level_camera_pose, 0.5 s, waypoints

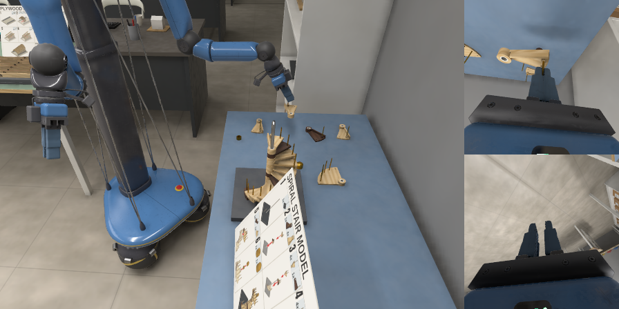R -453 485 602, -8 87 -49, 73 -28 -62, 16. L 231 656 1165, 50 86 -7, 13 0 99, 3. Base. Camera 1544, -1 64 77, 100 2 0
R387621400492587451573472438016 L558664541550586493513500599003 B500500500

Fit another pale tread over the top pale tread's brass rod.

L545634507550587500499500600000
